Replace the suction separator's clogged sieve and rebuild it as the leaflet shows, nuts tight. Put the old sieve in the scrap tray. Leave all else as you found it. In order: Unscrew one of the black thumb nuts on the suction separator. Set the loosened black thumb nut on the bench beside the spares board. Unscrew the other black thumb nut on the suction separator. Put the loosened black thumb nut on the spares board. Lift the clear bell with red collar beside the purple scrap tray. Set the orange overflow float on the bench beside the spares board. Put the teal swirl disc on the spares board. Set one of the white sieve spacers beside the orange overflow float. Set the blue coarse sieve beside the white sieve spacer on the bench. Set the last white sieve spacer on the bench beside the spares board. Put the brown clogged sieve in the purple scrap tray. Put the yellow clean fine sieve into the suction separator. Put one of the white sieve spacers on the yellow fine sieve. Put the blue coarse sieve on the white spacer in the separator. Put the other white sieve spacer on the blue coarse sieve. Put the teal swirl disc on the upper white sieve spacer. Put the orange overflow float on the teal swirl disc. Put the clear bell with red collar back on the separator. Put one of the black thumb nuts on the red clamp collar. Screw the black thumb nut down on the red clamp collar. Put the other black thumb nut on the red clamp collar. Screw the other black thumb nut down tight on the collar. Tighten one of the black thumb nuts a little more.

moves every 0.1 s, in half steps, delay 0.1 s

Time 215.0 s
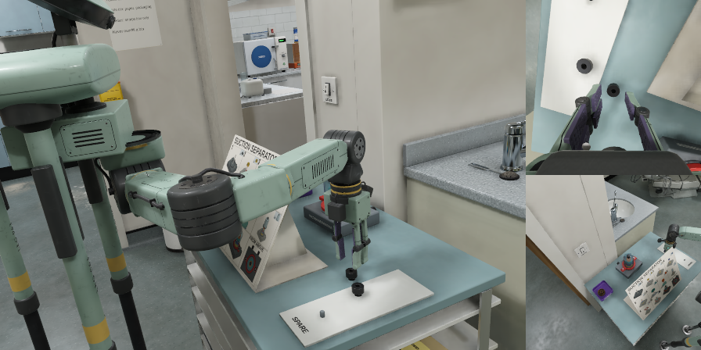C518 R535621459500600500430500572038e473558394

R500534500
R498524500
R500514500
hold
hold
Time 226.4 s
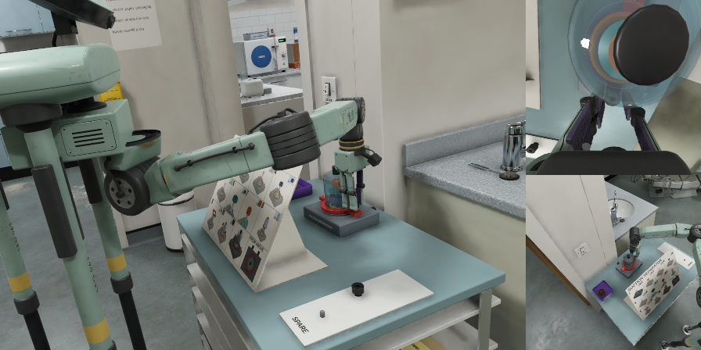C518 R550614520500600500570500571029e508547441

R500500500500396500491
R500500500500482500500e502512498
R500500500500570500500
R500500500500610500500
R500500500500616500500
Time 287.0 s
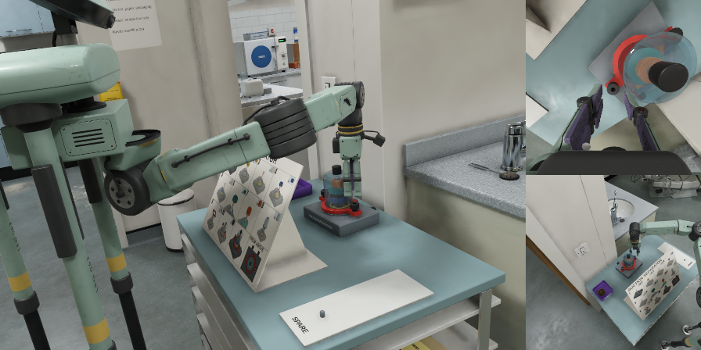C518 R550606520500600500525500597035e506543441

R500540500500484500500
R500536500500486500500
R500526500500490500500
R500514500
hold
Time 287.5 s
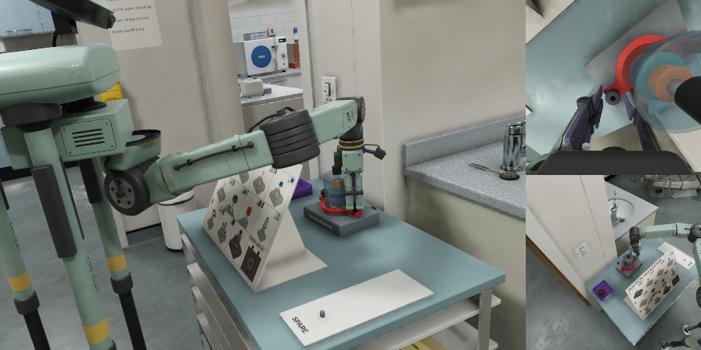C518 R550614520500600500514500599035e508547441

hold
R500498500500500500477
hold
hold
hold
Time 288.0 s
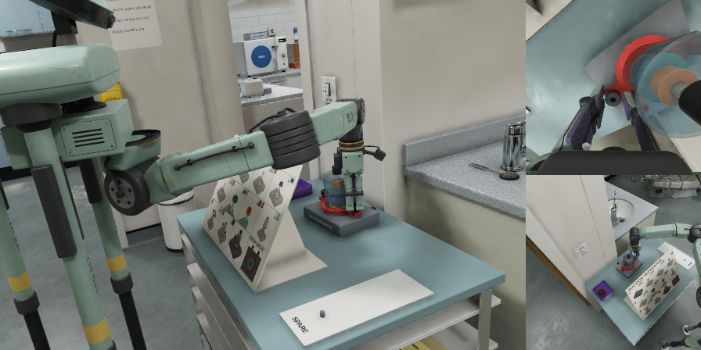C518 R550614520500600500513500599027e508547441

hold
hold
hold
hold
hold
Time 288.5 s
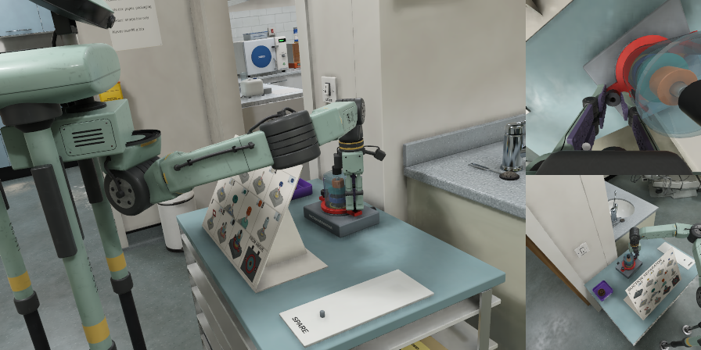C518 R550614520500600500514500599023e508547441

hold
R500500498500528500500
R500500498500558500500
R500500498500572500500
R500500500500572500500
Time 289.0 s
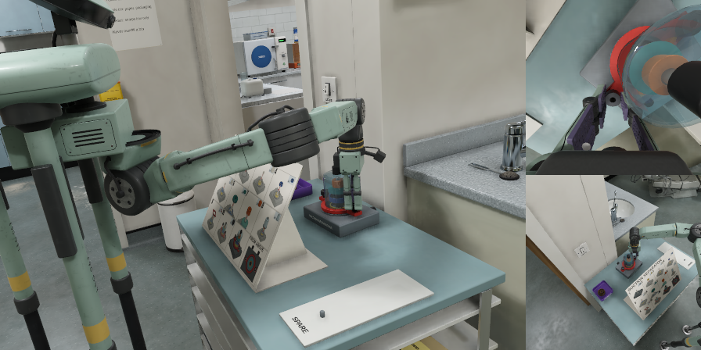C518 R550614520500600500540500592023e507546441

R500500500500572500500
R500500500500574500500
R498500498500574500500
R498500498500572500500
R498500500500574500500
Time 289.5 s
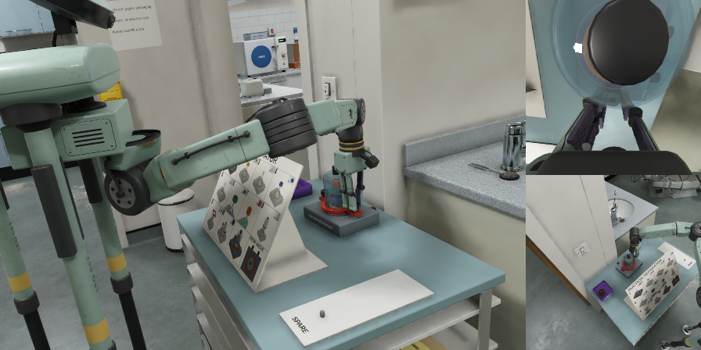C518 R550614520500600500588500547023e506542442

R498500500500568500500
R498500500500542500500
hold
R498500502500504502500
hold
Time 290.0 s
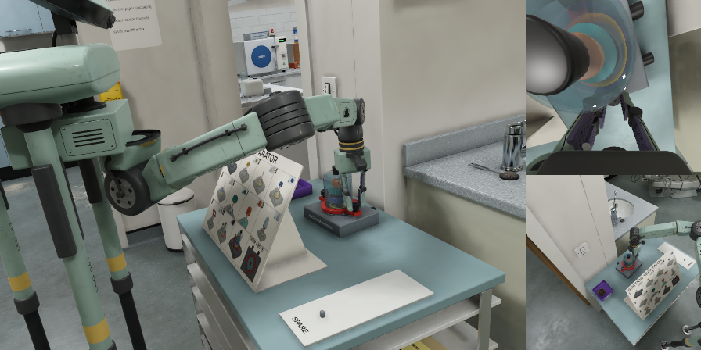C518 R550614520501600500599499511023e505538442

hold
R498500502500452500510
R498500502500402500506
R498500502500380502500
R500500500500380500500
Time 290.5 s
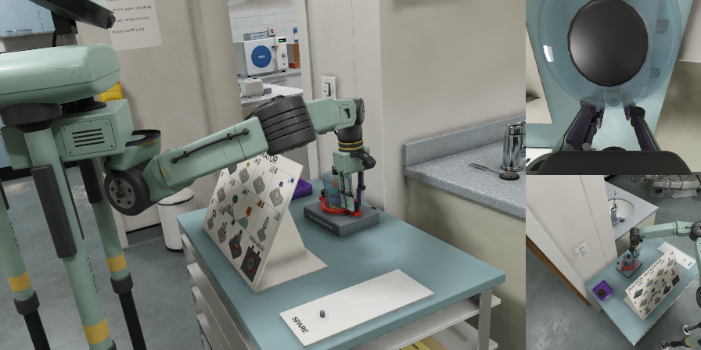C518 R550614520500600500585500553029e506540442

R502500500500380500500
R500500500500396500486
R500500500500482500500e502510498
R500502500500570500500
R500502500500610500500
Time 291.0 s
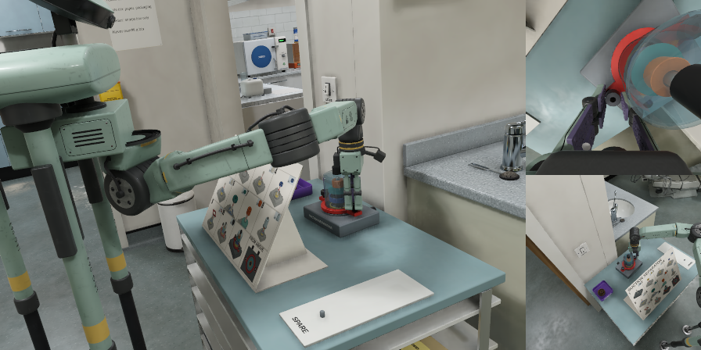C518 R550614520500600500548500588024e507545441

R498500500500618500500
R498500500500622500500
R500500502500612500500
R500500502500570500500
hold
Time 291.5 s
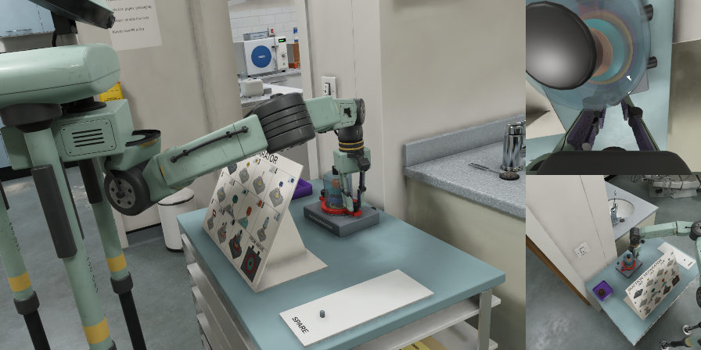C518 R550615520500600500599500516023e506539442

hold
R500500502500504500500
hold
hold
R500500502500502500512
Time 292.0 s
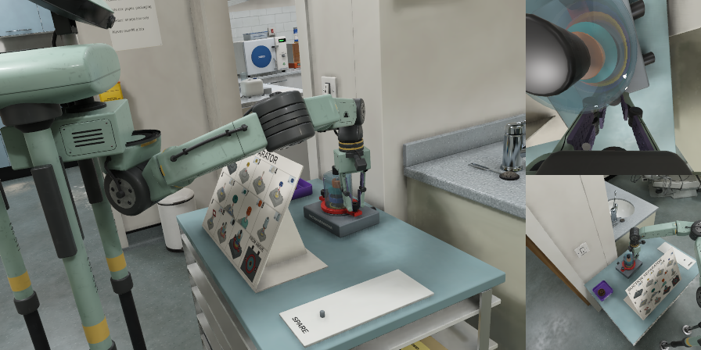C518 R550615520500600500599500511023e506539443

hold
hold
hold
hold
hold
R500480500500500500525
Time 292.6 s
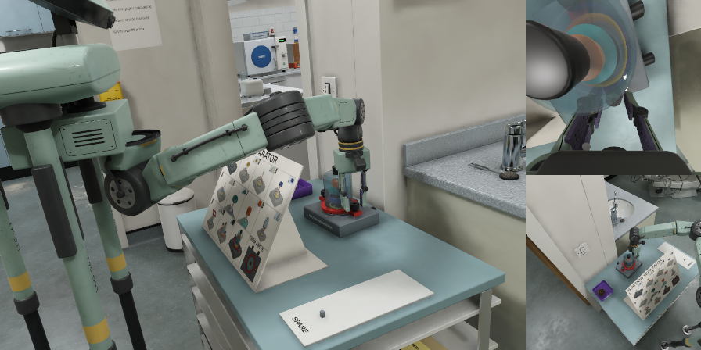C518 R550615520500600500600500510035e506539443

R499460496e493488494
R495444483e492500478
R490434467e485498464
R475430462e480494457
R459430469e480494459
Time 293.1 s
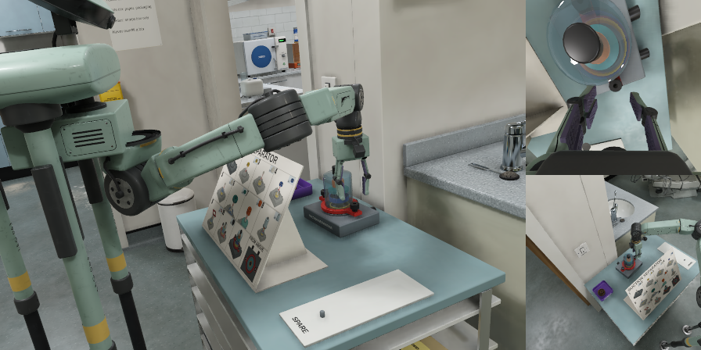C518 R549603517501600500600499510059e503537439

R444438493500500502500e482484476
R437444518
R432450541
R436456556e512496529
R443464560e521506539
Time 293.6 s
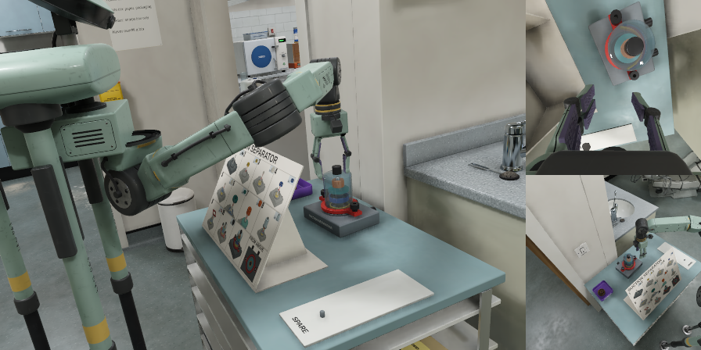C518 R534586517501600500600499510060e499531434

R452470558e512494539
R460474545
R474480527
R487490512
hold
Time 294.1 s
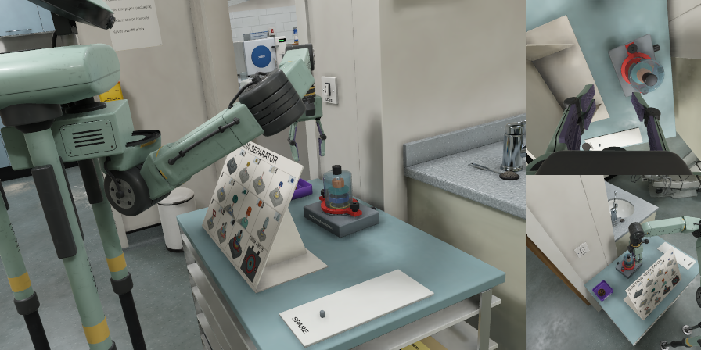C518 R522578530500600500600500510060e501529443

hold
hold
hold
hold
hold
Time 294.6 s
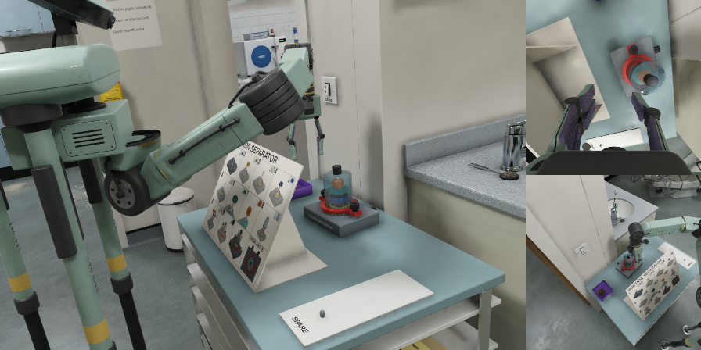C518 R522578531500600500600500510060e501529443

hold
hold
hold
hold
hold
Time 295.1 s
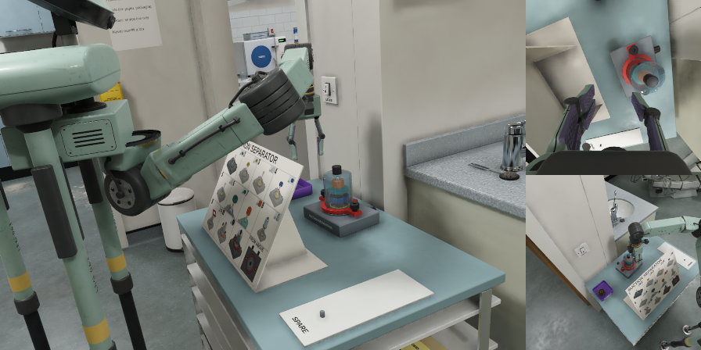C518 R522578531500600500600500510060e501529443

done
